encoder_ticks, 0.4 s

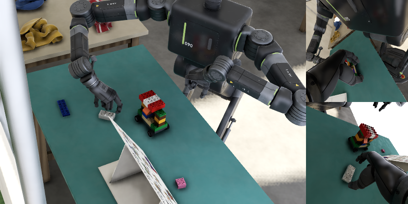R joints 68 62 -78 101 112 -71 -77, 385 -233 62, -1 0 -100, -30 95 0, 77, tips 15 1 125, 23 93 125, 6 93 126, -10 40 66, -21 39 59. L joints 87 52 -77 141 110 -65 -29, 220 82 203, 0 0 -100, 41 91 0, 44, tips 15 -17 124, 23 -76 126, 7 -77 125, -10 -40 66, -21 -40 59. Torso joints 260. Base. Camera 1445 511 1341, -65 -33 -69, -52 85 8
2819,2748,1166,3199,3328,1245,1170,77,15,1,125,23,93,125,6,93,126,-10,40,66,-21,39,59,3038,2641,1168,3648,3295,1311,1724,44,15,-17,124,23,-76,126,7,-77,125,-10,-40,66,-21,-40,59,260,0,0,2048

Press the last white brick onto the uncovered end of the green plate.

2802,2744,1159,3192,3312,1264,1165,77,15,1,125,23,93,125,6,93,126,-10,41,66,-21,40,59,3038,2642,1169,3648,3296,1311,1723,44,15,-17,124,23,-76,126,7,-77,125,-10,-40,66,-21,-40,59,260,0,0,2048
